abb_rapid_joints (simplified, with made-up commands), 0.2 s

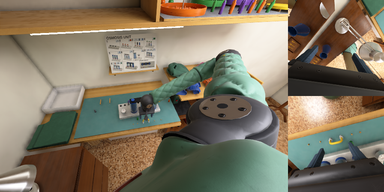R joints 60 77 -102 131 -131 66 -81, 452 -391 104, 8 -5 -100, 55 84 0, 78. L joints 26 105 -20 134 104 -85 37, 470 495 514, 0 0 -100, 0 -100 0, 110. Torso joints 920. Base. Head -43 46. Camera 117 -54 839, 50 -47 -72, -68 -73 0
T_ROB_R: MoveAbsJ [60.0,77.0,-102.3,131.2,-130.9,65.6,-81.3], v10, fine, tool0;
T_ROB_R: g_MoveTo 77.5;
T_ROB_L: MoveAbsJ [25.7,105.2,-20.5,133.9,104.0,-84.6,37.4], v10, fine, tool0;
T_ROB_L: g_MoveTo 110.0;
Set_torso [919.6];
Set_base [0.0,0.0,0.0];
Set_head [-42.8,46.3];

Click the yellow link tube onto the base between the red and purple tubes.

T_ROB_R: MoveAbsJ [58.6,75.9,-102.7,129.5,-131.9,63.6,-81.9], v40, fine, tool0;
T_ROB_L: MoveAbsJ [25.6,105.1,-20.4,133.9,104.0,-84.7,37.5], v10, fine, tool0;
Set_head [-42.7,46.3];
